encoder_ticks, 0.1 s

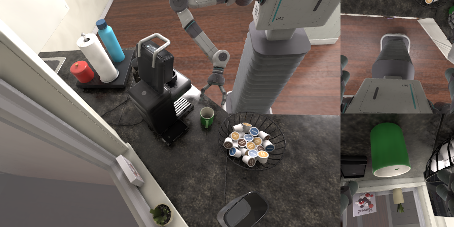R joints 50 92 -98 132 -15 -51 28, 451 -415 137, 78 -18 -60, 31 94 12, 108, tips 0 -63 146, 12 62 147, -12 62 147. L joints 160 9 -122 70 -23 105 -40, 339 -18 674, 0 0 -100, 0 -100 0, 126, tips 0 75 145, 12 -74 147, -12 -74 147. Torso joints 414. Camera 1013 -473 955, -49 -18 -85, -11 98 -15
2612,3095,932,3549,1880,1464,2362,108,0,-63,146,12,62,147,-12,62,147,3864,2156,664,2849,1782,3241,1588,126,0,75,145,12,-74,147,-12,-74,147,414

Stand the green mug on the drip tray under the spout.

2600,3055,929,3544,1929,1386,2294,108,0,-63,146,12,62,147,-12,62,147,3864,2156,664,2849,1782,3241,1588,126,0,75,145,12,-74,147,-12,-74,147,414
